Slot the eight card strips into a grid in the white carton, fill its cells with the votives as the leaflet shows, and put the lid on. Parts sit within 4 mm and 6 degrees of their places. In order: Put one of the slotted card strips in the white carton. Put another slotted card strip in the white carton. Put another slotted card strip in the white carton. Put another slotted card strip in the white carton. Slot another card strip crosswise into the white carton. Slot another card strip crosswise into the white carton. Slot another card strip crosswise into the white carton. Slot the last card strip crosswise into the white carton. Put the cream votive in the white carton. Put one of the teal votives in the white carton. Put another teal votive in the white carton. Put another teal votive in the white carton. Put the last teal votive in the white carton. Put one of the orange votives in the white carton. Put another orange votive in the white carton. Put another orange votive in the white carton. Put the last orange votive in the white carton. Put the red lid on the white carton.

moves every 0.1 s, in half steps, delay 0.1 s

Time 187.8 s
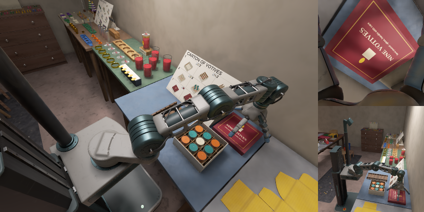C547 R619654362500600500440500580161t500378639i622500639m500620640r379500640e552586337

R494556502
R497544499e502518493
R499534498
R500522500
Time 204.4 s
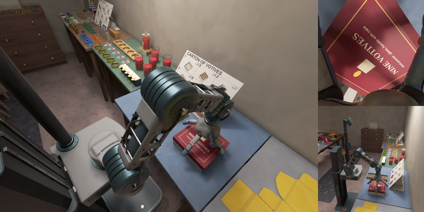C547 R559654339500600500437500578161t500378639i621500639m500619641r378500639e508550306

R500436500m500503498
R501420502
R500416500
R500422500
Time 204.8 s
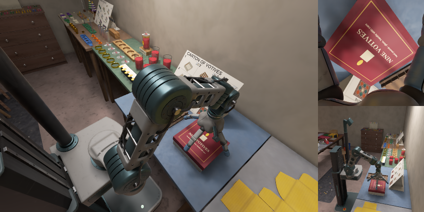C547 R559641339500600500437500578161t500378639i621500640m500621640r378500639e503547303

R500442500
R501464502
R500486500
R500496500
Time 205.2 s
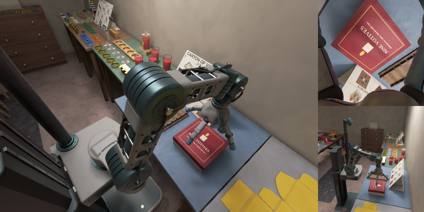C547 R559629339500600500437500578161t500378639i621500640m500622639r378500639e500545301

hold
hold
hold
hold
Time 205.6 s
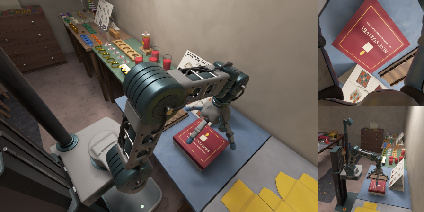C547 R559628339500600500437500578161t500378639i621500640m500622639r378500639e500545301

hold
hold
hold
hold
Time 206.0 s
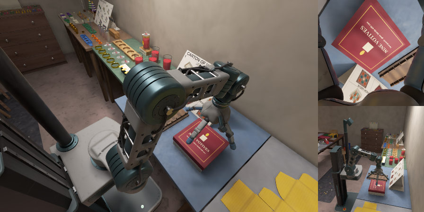C547 R559628339500600500437500578161t500378639i621500640m500622639r378500639e500545301

done
